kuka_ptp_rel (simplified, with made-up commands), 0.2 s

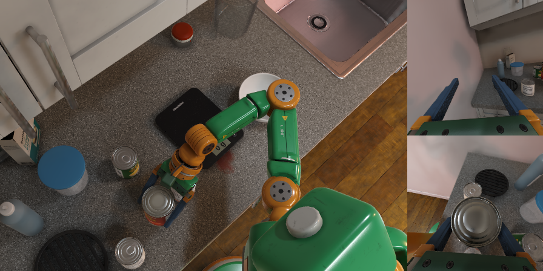R joints 77 97 -78 136 -78 50 -17, 330 -179 132, 41 50 -76, 78 -62 1, 75. L joints -4 30 75 137 -74 87 -25, 319 267 297, 89 -46 -7, -46 -87 -15, 80. Torso joints 856. Camera 270 44 1102, -4 -40 -92, -100 -5 7

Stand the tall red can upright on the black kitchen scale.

R: PTP_REL {A1 3.62, A2 3.06, A3 5.65, A4 0.32, A5 4.61, A6 6.07, A7 3.15}
R: GRIP(64.8)
